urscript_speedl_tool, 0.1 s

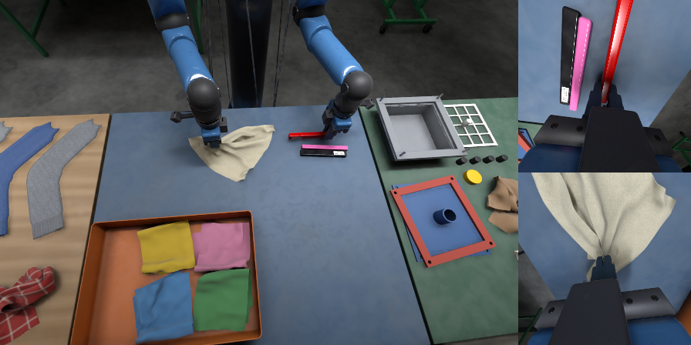R -105 658 374, 0 100 0, 16 0 -99, 2. L 278 676 436, 0 100 -1, -9 1 100, 15. Base. Camera 704, 5 92 39, 100 -6 0

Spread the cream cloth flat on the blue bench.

speedl(in_tool([0.000, 0.000, 0.000, 0.00, 0.00, 0.00]), a=5) # right
rq_move(242) # right
speedl(in_tool([-0.096, -0.051, 0.002, -0.04, 0.00, 0.27]), a=5) # left
rq_move(226) # left
set_base([0.000, 0.000, 0.00])
